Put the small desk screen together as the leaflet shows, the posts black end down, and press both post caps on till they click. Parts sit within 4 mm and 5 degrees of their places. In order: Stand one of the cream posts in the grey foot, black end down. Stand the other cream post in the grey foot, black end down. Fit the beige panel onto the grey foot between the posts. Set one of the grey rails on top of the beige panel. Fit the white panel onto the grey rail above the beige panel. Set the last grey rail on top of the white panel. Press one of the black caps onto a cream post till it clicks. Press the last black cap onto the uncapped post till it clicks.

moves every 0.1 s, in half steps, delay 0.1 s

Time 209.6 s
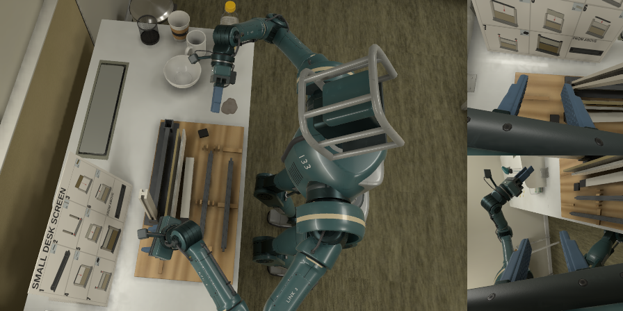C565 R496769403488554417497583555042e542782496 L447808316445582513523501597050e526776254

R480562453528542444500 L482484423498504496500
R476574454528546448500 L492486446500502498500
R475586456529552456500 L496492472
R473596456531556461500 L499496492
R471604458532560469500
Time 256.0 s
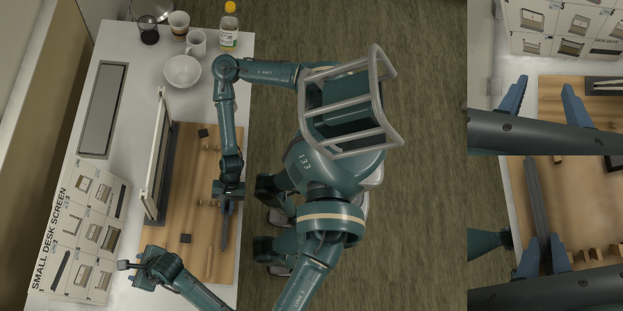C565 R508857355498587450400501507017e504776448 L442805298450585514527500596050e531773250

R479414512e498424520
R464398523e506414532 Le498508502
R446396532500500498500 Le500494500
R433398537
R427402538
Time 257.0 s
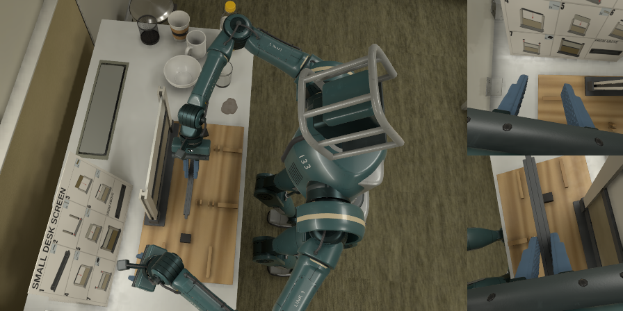C565 R476805370498587450400502507017e510750464 L442805298450585514527500596050e531773250

R417412540
R417418542
R421432544
R429452542502500498500
R444484532
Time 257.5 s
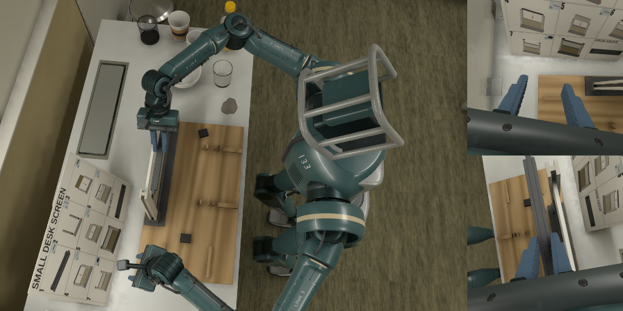C565 R454784381498587450400502507017e510745460 L442805298450585514527500596050e531773250

R463514521500502500500
R481536512
R494542504
R500528500
hold
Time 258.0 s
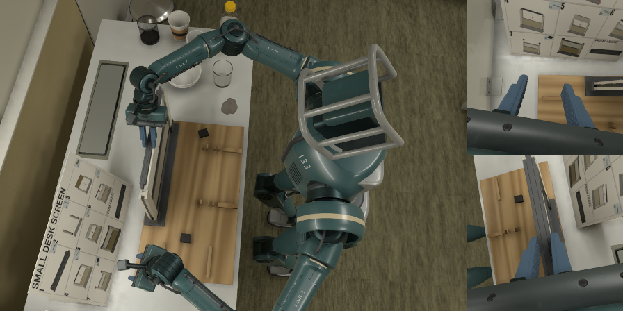C565 R447789385498587450400502507017e507749457 L442805298450585514527500596050e531773250

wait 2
R502500498500500502500
R504502496500498504500
R504506496500498504500
R502508498
R500510500
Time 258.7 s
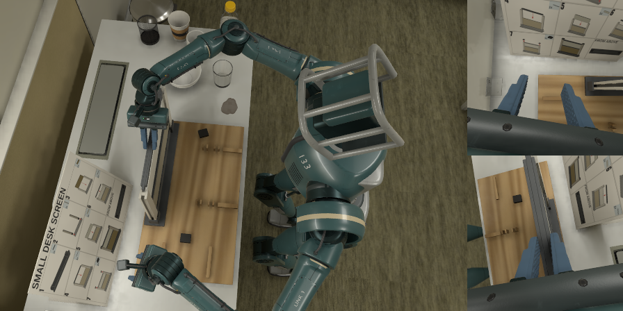C565 R448790385497587450400500507017e508749458 L442805298450585514527500596050e531773250

R500512500
R500512500
R500510500
R500510500
R500510500
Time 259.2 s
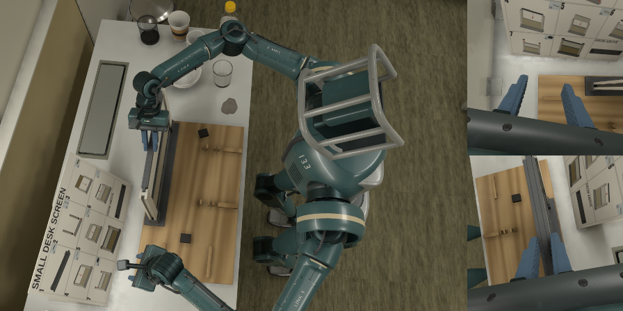C565 R448793384497587450400500507017e508751458 L442805298450585514527500596050e531773250

R500510500
R500510500
R500510500
R500510500
R500512500
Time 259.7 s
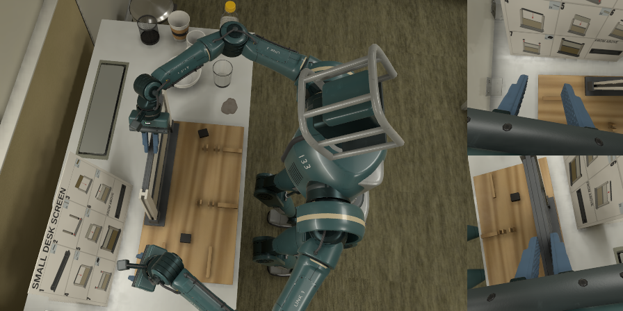C565 R448796384497587450400500507017e507752459 L442805298450585514527500596050e531773250

R500512500
R500508500e500494498
Re500492498
R500500500e498508500
Re498508500
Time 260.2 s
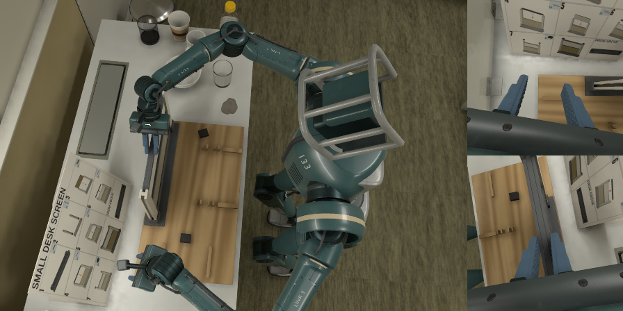C565 R448798384496587450400500507017e507752459 L442805298450585514527500596050e531773250

hold
hold
hold
hold
R500500500500500500521 L513518513
L528540528500498500504
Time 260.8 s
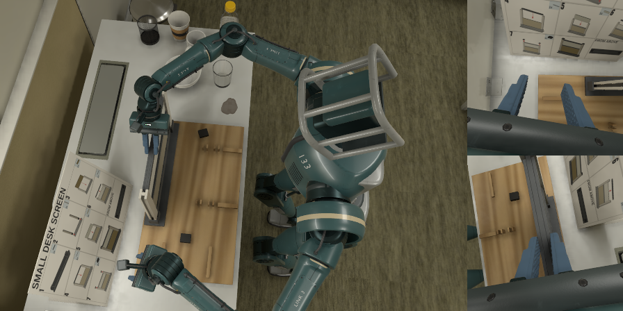C565 R448798384497587450400500507018e507753459 L442806299449585514527500596050e531773250

L548558544500494498500
R500496500 L563566557500492498500
R500478502 L575568562500490498500
R502456506 L583568562500490498500
R506448526500504500500 L587570561500490498500
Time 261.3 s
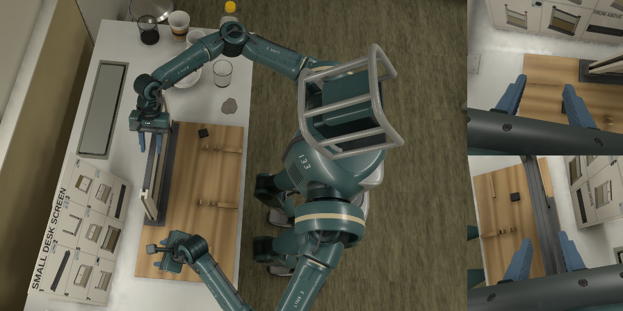C565 R448795385497587450400500507038e507752459 L458822313450586510520500598054e534777249

R508450554500506500500 L583572562500490496500
R512460583498510500500 L571570561500490496500
R516470605498512500500 L558570554500490498500
R517482617498512500500 L531572542500492498500
R515488619498512500500 L504574528
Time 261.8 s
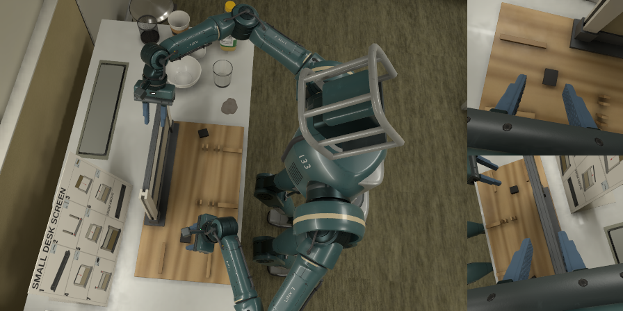C565 R451784405492586450401500515038e515748472 L478842329451587505511500599054e531789254

R513494619498512498500 L485564515
R513496621498510498500e552504554 L480548506500500500500
R511502621498510500500 L488524501
R509504622498510500500 L496506500
R509512620500508498500
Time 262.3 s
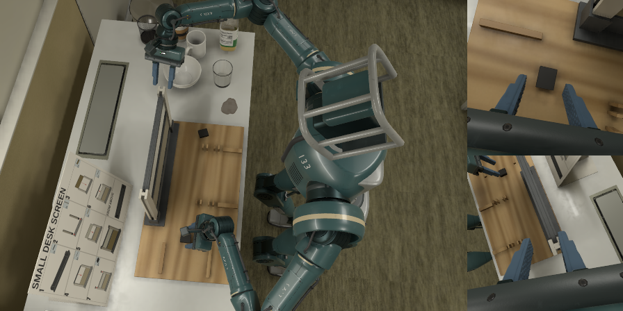C565 R454783439486585449403500526038e530750489 L475855332451587504510500600054e529797259

R509516620500506498500
R511520617500504500500
R511522616500504500500
R511518612
R510508604e506500502
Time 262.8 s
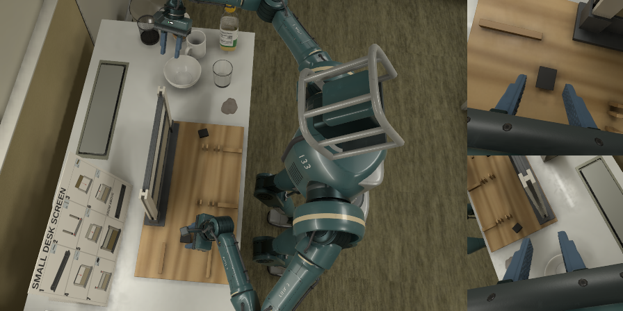C565 R457787472484584449405500531038e539755496 L475855332451587505510500600054e529796259

R508502580500500500500e496492496
R506498552
R502496524
R500498506
hold
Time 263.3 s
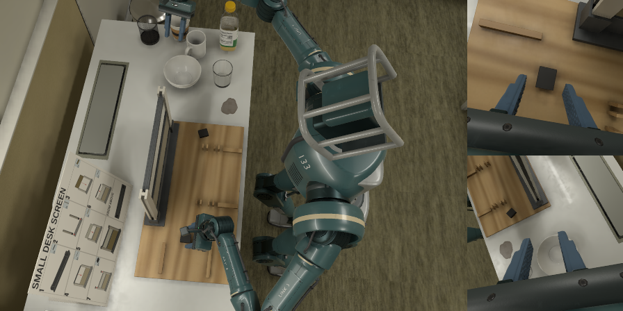C565 R458788487484584449405500530038e538754496 L475855332451587505510500599054e529797259

hold
L492516503
L483530507
L481534508
L482530503
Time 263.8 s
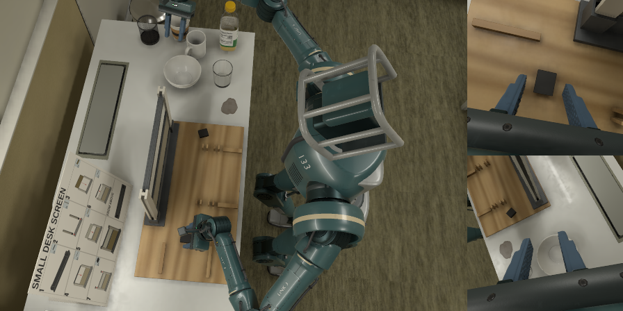C565 R458788487484584449405500531038e538754496 L473859333451587505510500599054e528798261

L490518501
hold
hold
L500500500500500500460
L500500500500500500460
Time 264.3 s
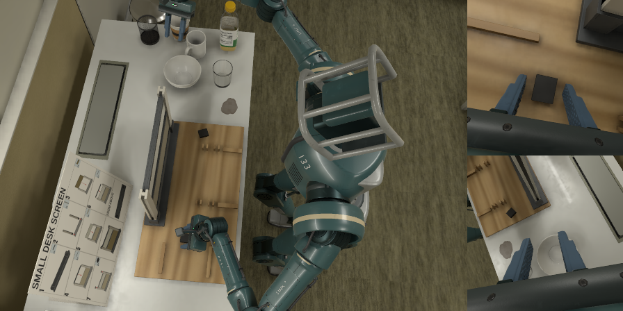C565 R458788487484584449405500531038e538754496 L471862333451587505510500599053e527800262

L500500500500500500460
L500500500500500500461
hold
hold
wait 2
L500474500
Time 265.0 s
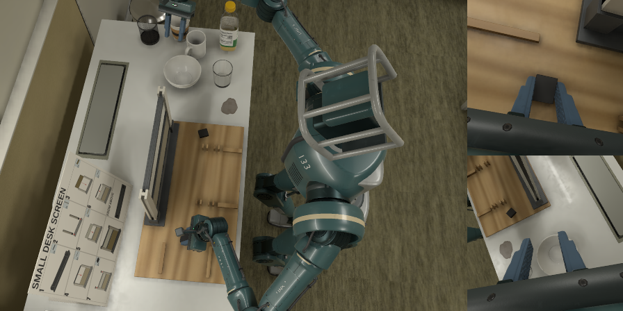C565 R458788487484584449405500531038e538754496 L471862333451587504510501599029e527800262

L500444500502500504500
L498412502511506513500
L494390504518512527500
L490378505527516540500
L490376507536520551500
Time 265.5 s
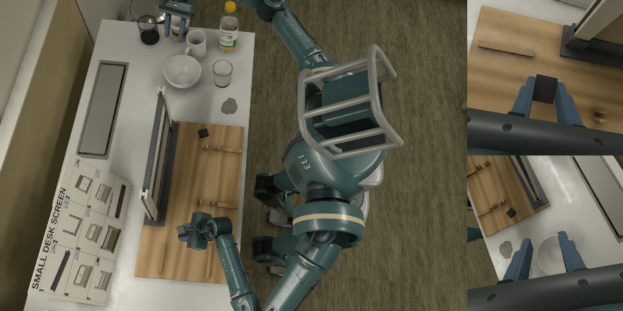C565 R458788487484584449405500530038e538754496 L470844333442581513515494599029e530793256

L493382509540524557500
L493390509541526559500
L495402508536526551500
L495412508529526544500
L493416511523526542500
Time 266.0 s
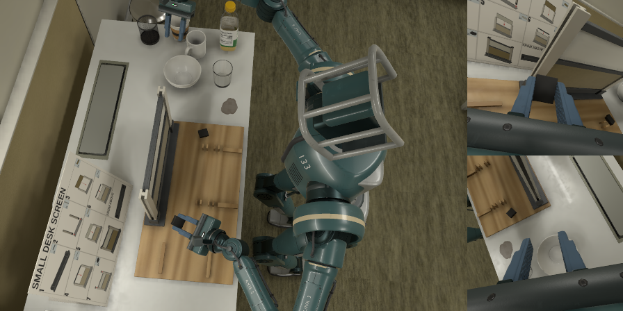C565 R458788487484584449405500530038e538754496 L468810336420529552546475585029e551780243

L489416515515530539500
L487412519509534537500
L482418521498536532500
L474432522484534523500
L468434527473536520500e443500518
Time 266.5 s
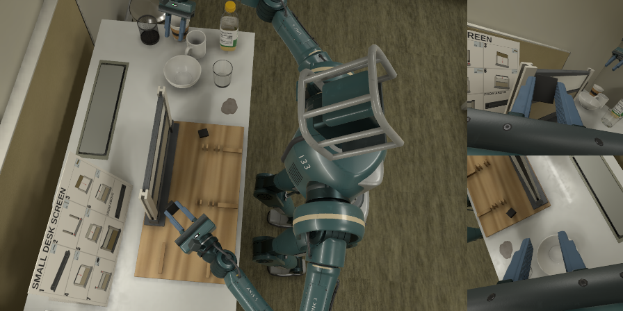C565 R458788487484584449405500531038e538754496 L465790339433501574574487566029e553785243

L464440531463540517500e424504530
L460452531451542512500e403504544
L460466527442542506500
L462482523438538503500
L465500519436536499500
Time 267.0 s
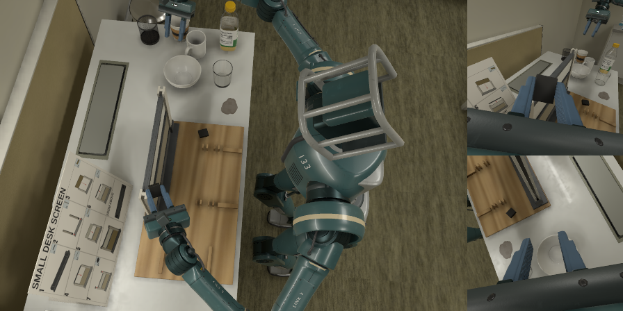C565 R458788487484585449405500531038e538754496 L454775347464526590593517532029e530785253

L469520512435532495500
L476538506446524496500
L484552503460516497500
L490556501478510498500
L496550498492504499500
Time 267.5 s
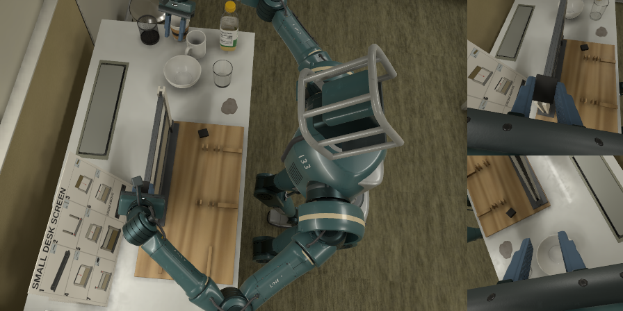C565 R458788487484584449405500531038e538754496 L446783351489572569598521494029e508774272

L500534498
hold
hold
L500500500
L500504498
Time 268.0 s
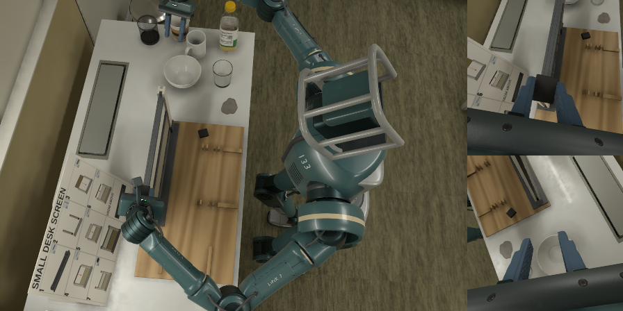C565 R458788487484584449405500531038e538754496 L446789350490573568598520493029e508776271

L498508498498500500500
L498510498
L498510498
L500510496500498502500
L500510498
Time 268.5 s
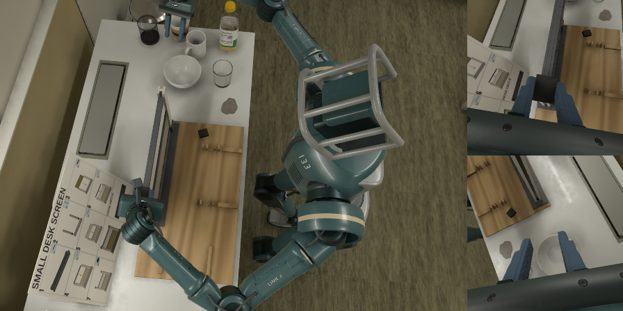C565 R458788487484584449405500531038e538754496 L446792350490574567598520493029e508776271

L496506504500500500500
L493502509
L493500509498500498500
L494502506489500493500
L498504504483500485500
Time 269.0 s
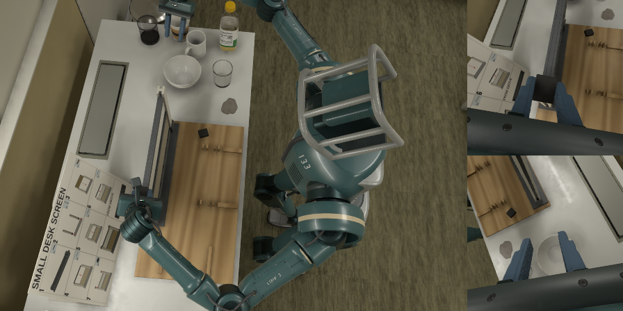C565 R458788487484584449405500531038e538754496 L444793351490575566598519493029e508777272

L498506504481500483500
L498506502479500484500
L500508502481500483500
L500508500485500487500
L502510498491500493500
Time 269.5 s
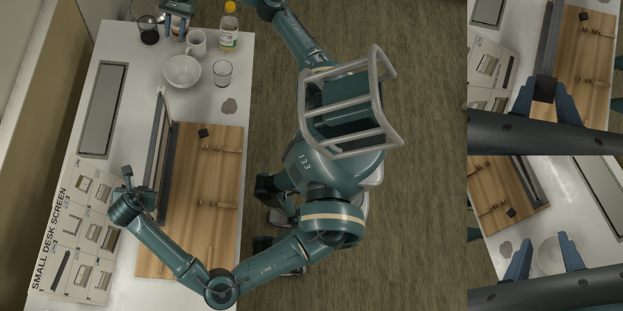C565 R458788487484584449405500531038e538754496 L444794351503586551600502491029e501770281

L504512496
L502510496
L500512498
L500516500
L500520500
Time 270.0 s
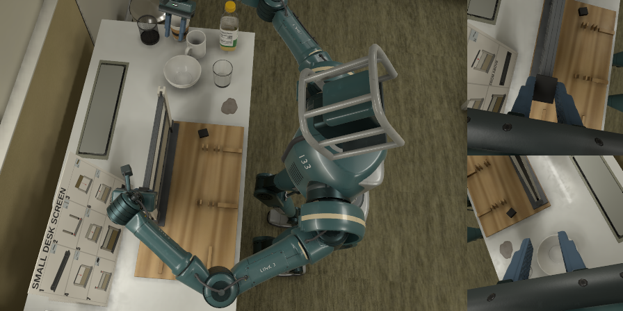C565 R459788487484584449405500531038e538754496 L445796351504587549600501490029e501770282

L500524498
L500530498
L498532500
L498536500
L498538500
